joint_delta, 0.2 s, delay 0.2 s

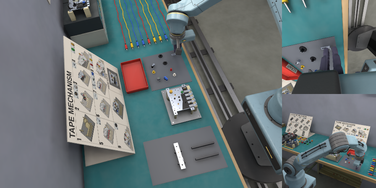R joints -97 -50 -124 101 -67 67 63, 410 -386 32, 0 0 -100, -100 -1 0, 8. Torso joints 380. Camera 622 276 791, 0 -52 -85, -97 19 -12

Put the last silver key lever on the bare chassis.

R499500499503499496505501
